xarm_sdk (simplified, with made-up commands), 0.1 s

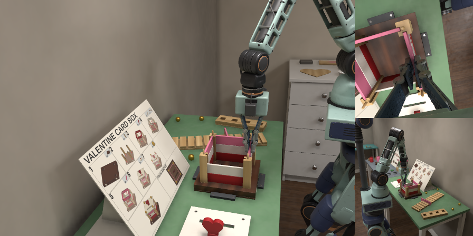R 317 279 956, 0 0 -100, -99 -12 0, 5. Base. Camera 125 1183 1464, 41 -82 -40, -90 -42 -6
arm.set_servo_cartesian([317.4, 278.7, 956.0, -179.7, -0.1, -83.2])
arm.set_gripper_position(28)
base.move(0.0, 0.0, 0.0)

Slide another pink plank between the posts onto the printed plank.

arm.set_servo_cartesian([317.4, 278.7, 949.0, -179.6, 0.0, -83.2])
arm.set_gripper_position(0)
base.move(-0.2, 0.1, 0.0)
